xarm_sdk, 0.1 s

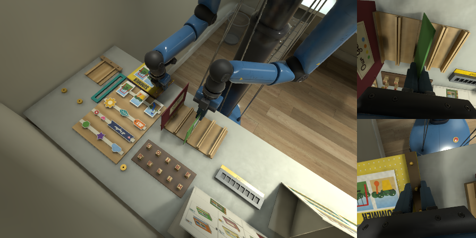R 356 -208 31, -25 -3 -97, -11 99 0, 21. L 401 56 125, 26 6 -96, -18 98 1, 6. Base. Camera 759 201 788, -38 -26 -89, -69 72 8
right.set_servo_cartesian([356.4, -208.1, 31.0, 179.9, -14.6, -173.9])
right.set_gripper_position(187)
left.set_servo_cartesian([401.2, 56.4, 125.4, 179.4, 15.7, -169.8])
left.set_gripper_position(52)
base.move(0.0, 0.0, 0.0)

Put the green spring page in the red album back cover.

right.set_servo_cartesian([356.4, -208.0, 30.6, 180.0, -14.6, -173.6])
right.set_gripper_position(0)
left.set_servo_cartesian([401.1, 56.5, 125.5, 179.3, 15.7, -169.8])
left.set_gripper_position(0)
base.move(0.1, 0.0, 0.0)
